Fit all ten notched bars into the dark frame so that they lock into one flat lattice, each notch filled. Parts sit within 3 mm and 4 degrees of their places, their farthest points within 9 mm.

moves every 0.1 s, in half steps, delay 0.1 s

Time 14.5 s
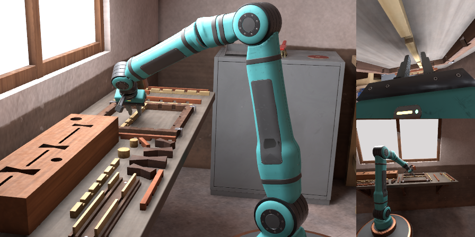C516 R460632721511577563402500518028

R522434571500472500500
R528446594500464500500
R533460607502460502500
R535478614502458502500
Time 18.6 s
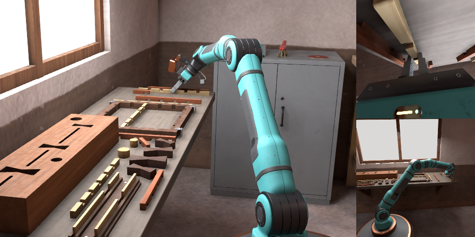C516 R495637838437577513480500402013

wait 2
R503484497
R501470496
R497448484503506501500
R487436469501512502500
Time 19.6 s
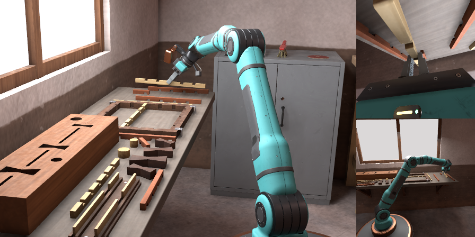C516 R490623827440576523464500407013

R451486390500542500500
R451494388500542500500
R453496387500542500500
R451496388500544500500
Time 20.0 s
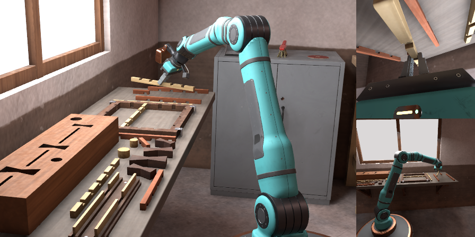C516 R481621806448576539440500420013

R451496388500544500500
R452498388498542499500
R454496387498542499500
R454496390500542500500
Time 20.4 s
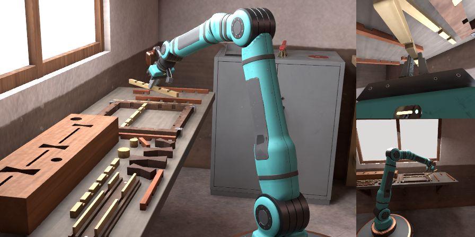C516 R471621786461577551420500440013

R455496391499542502500
R454496391499540502500
R455498388498542499500
R455496387500542500500
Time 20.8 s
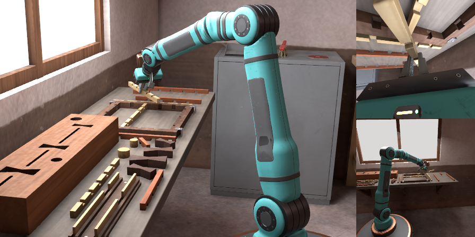C516 R462621765476577560407500463013

R455496386500544500500
R454496386500544500500
R455500384498544500500
R454506386498542500500
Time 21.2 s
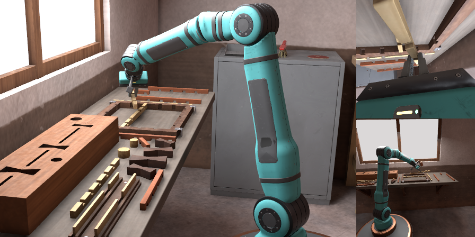C516 R454620744493576564401500490013

R461516396498540500500
R466526412500536500500
R477532437498526500500
R486530460498516501500
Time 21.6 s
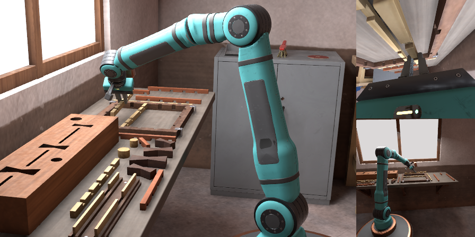C516 R446624726509576564401500514013

R496522480498508501500
R499512492
hold
hold
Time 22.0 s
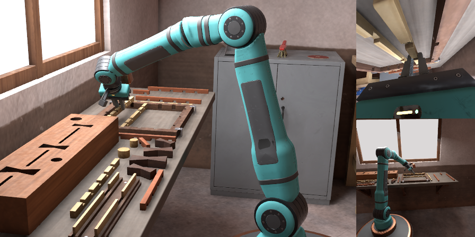C516 R445628723512577563402500519013

R501498497
hold
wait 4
R503498501502500499500
R503500501504500499500
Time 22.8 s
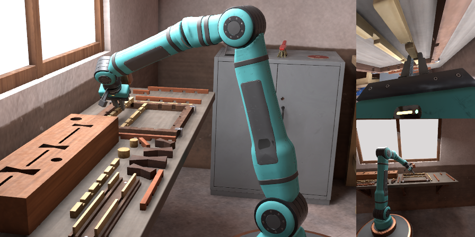C516 R445629723512577563402500519013

R503504501
R502506499
R501506497
R501506496
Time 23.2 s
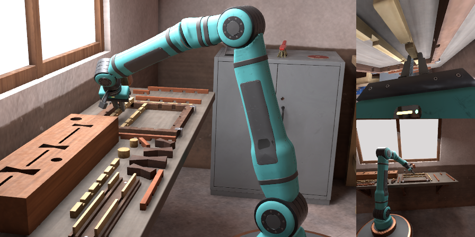C516 R445630723513576564402500519013

R501510497
R501514497501500502500
R502520499498500501500
R502524499496500501500
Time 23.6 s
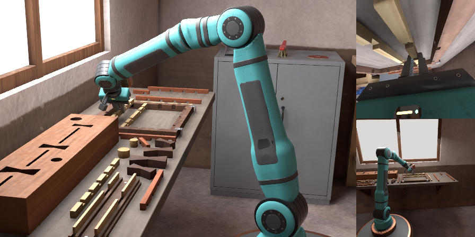C516 R445631723512575565402499519013

R503526501
R503522501
R503518501
R503516501
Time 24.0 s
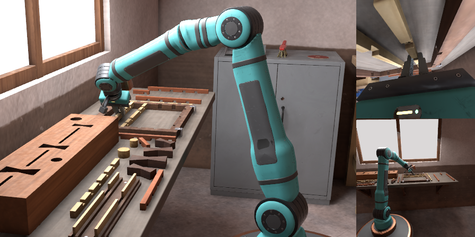C516 R445635723512577563402500519014

hold
hold
R503508501
R502506499
R502502499
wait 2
R502502499498500501510
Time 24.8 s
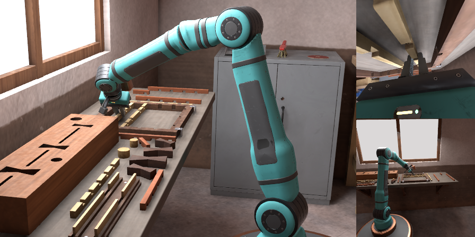C516 R445635723512576564402500519013

R502502499498500501507
hold
hold
R503488497
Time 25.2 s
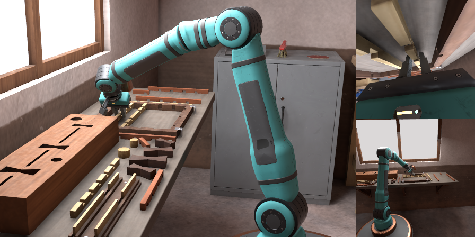C516 R445636723512577563402500519020

R501478497
R503462503500496500500
R508446512500488500500
R516440529500476500500
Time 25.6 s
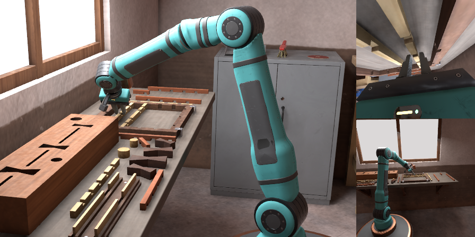C516 R445632723511577563402500517020

R524442545500462500500
R530456558500450500500
R535472567500444500500
R535486569500440502500
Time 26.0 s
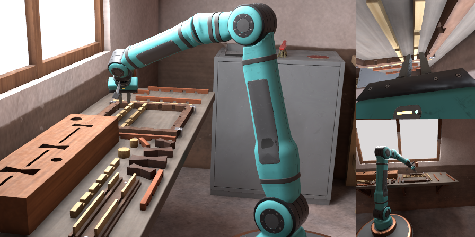C516 R449623732495577563400500492020

R535496568500440502500
R535496563502444502500
R532496557502450500500
R531496552502454501500
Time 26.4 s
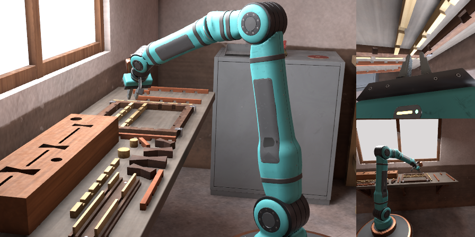C516 R455622745472577557410500457020

R529496549502456501500
R529496548502456501500
R529496547502456501500
R530496550500452500500
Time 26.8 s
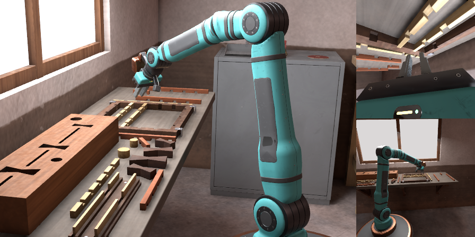C516 R460622753459577549423500436020

R533496554500450500500
R536500557500446500500
R536504560501444501500
R536512556501444502500
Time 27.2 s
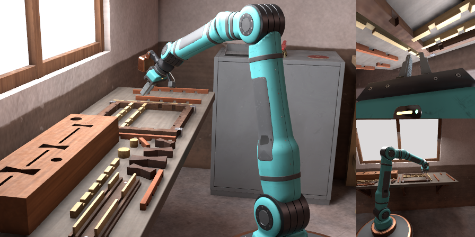C516 R466622765445577531451500413020

R533522548501450502500
R527528535501460502500
R516528521500474500500
R510522509500486500500
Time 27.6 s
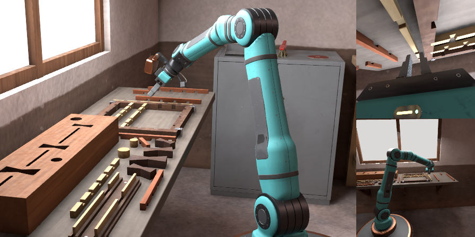C516 R472627773437577514479500402020

R505514502
R502506499
hold
hold
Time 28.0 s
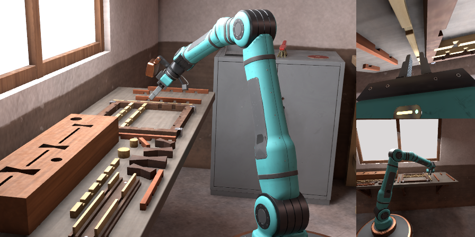C516 R472630774437577511483500402020

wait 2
R501500497
R501508497
R501516497
R501522497
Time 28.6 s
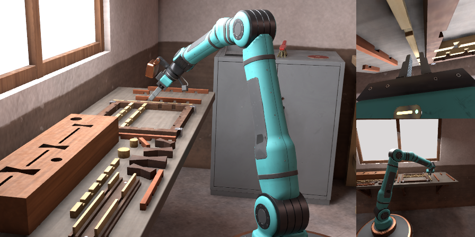C516 R472631774437577511482500402020

R501524497
R501520497
R502514499
hold
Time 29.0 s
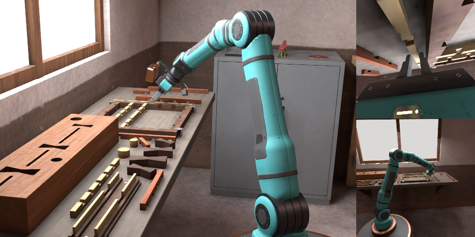C516 R472636774437577511483500402020

hold
R501496497
R501496497500500500479
hold
hold
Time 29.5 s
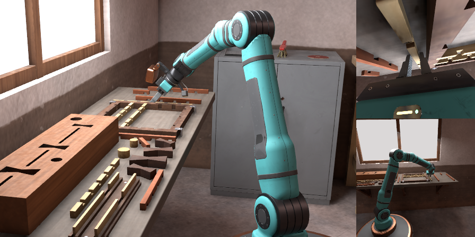C516 R472636774437577511483500402020

hold
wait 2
R501486497
R501472497
R501452496500502500500
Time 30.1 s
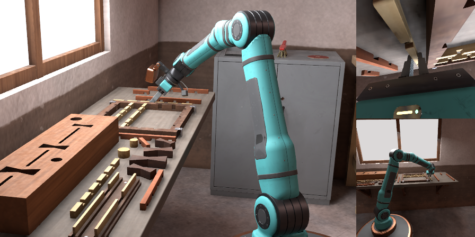C516 R472636774437577511483500402013

R502440493500506500500
R502440480500518500500
R503446465503530501500
R502462448503542501500
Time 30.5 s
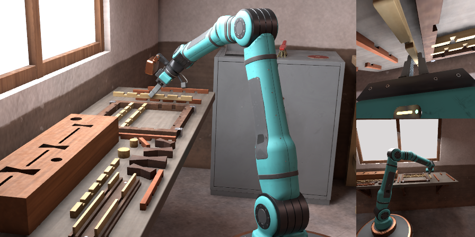C516 R472627773438577514478499402013

R503478437502550499500
R502492431500554500500
R502496430500556500500
R504496434500554500500
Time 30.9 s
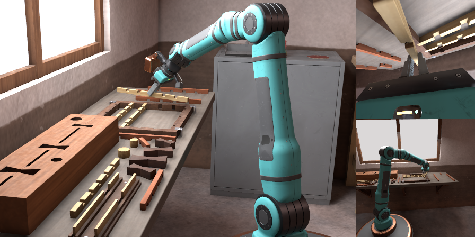C516 R472623761446577535446500416013

R504496436500550500500
R504496439500546500500
R505496441500544500500
R505496441500544500500
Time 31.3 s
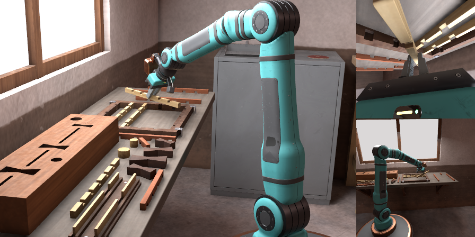C516 R473623749460577550422500437013

R506498441500546500500
R505498438500546500500
R506496436498550499500
R508496431498554499500
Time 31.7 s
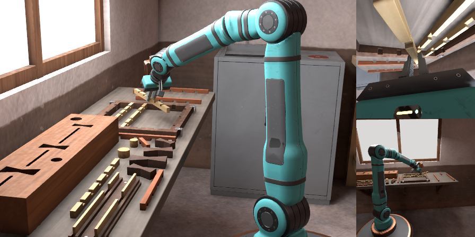C516 R473623738475577559408500462013

R508496426500556500500
R508498424502556500500
R507506430500552500500
R507516440500548500500
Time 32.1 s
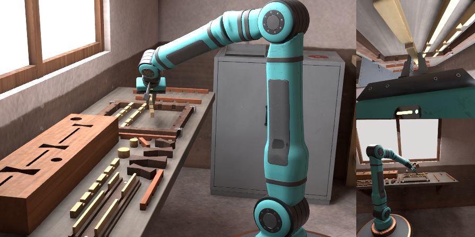C516 R474623725497576565400500496013

R508524453498538498500
R506524468498524498500
R503518482498512501500
R502512493
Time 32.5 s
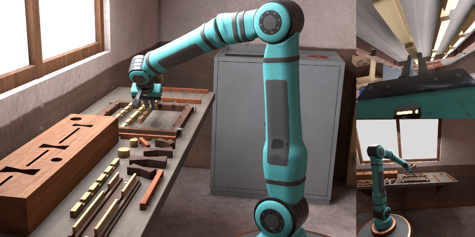C516 R475627717512577563402501517013

R501506497500502500500
hold
hold
hold
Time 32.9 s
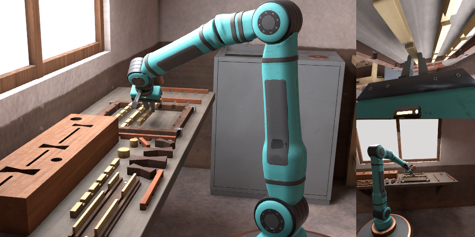C516 R475628717512577563402500519013

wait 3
R502498499502500499500
R503500501
R503504501504500501500
R502506499503500501500
R503508497
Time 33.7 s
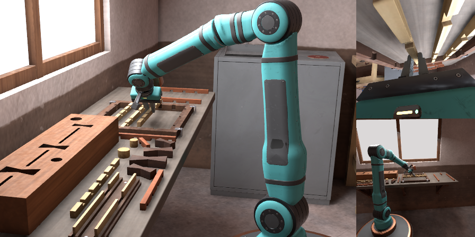C516 R475629717513576564402501519013

R503508495
R501510497500500500500
R501514497
R502520499497500499500
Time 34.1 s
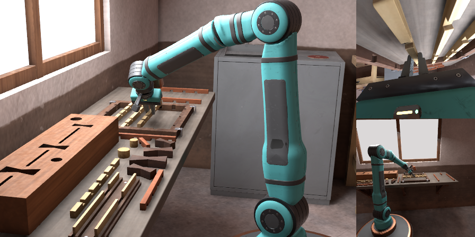C516 R475631717512576564402500519013

R502522499
R503524501496500501500
R503522501
R503518501
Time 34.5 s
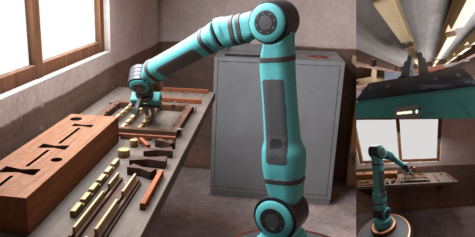C516 R475634717512576564402500519013

R503514501
hold
hold
R503508501
R502506499
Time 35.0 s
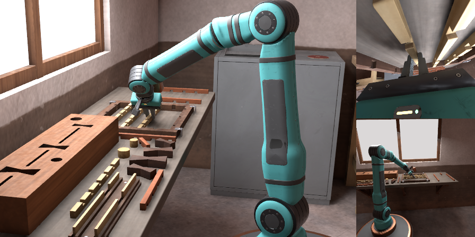C516 R475635717512576563402500519013

R502504499
R502502499
hold
hold
R502502499498500501510
R502502499498500501508
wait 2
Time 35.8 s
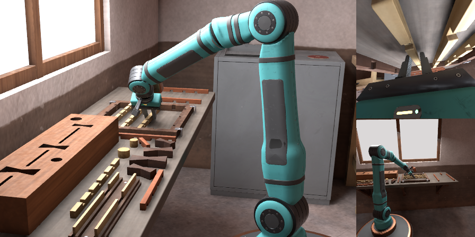C516 R475636717512577563402500519022

R503488497
R503474497
R501454497
R501436497
